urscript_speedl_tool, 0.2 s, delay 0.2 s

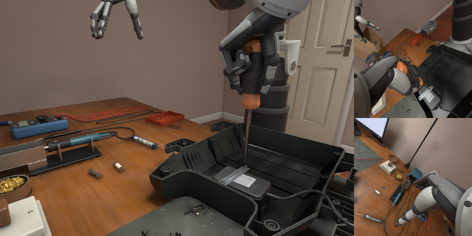R -128 -26 537, 0 100 0, -77 0 -63, 81, tips 13 -10 103, 18 89 104, 3 90 105, -11 90 102, -24 88 86. L 117 60 340, 15 99 2, 56 -7 -83, 20, tips 12 -23 104, 20 -54 104, 5 -56 104, -9 -36 47, -18 -35 43. Camera 254, 0 30 95, 100 -1 0

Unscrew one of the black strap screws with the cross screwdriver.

speedl(in_tool([0.000, 0.000, 0.000, 0.00, 0.00, 0.00]), a=5) # right
rq_move(0) # right
set_thumb([0.000, 0.000, 0.000]) # right
set_index([0.000, 0.000, 0.000]) # right
set_middle([0.000, 0.000, 0.000]) # right
set_ring([0.000, 0.000, 0.000]) # right
set_little([0.000, 0.000, 0.000]) # right
speedl(in_tool([0.004, -0.004, 0.009, 0.00, 0.00, 0.00]), a=5) # left
rq_move(240) # left
set_thumb([0.000, 0.000, 0.000]) # left
set_index([0.000, 0.000, 0.000]) # left
set_middle([0.000, 0.000, 0.000]) # left
set_ring([0.000, 0.000, 0.000]) # left
set_little([0.000, 0.000, 0.000]) # left
